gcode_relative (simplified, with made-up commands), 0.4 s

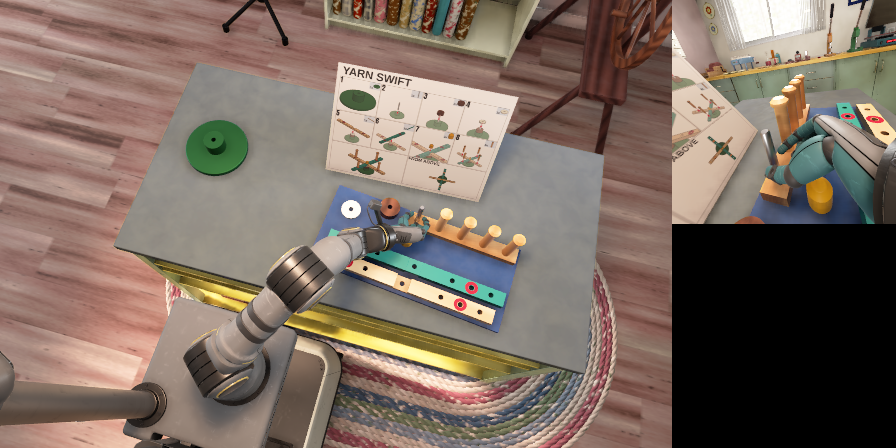R 521 -304 70, 81 -13 -57, -16 -99 0, 11, tips 13 23 105, 13 56 105, 5 37 63. Base. Camera 44 -230 1184, 34 10 -94, 27 -96 0

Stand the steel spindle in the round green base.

G91 G1 X2.9 Y-0.7 Z-2.1
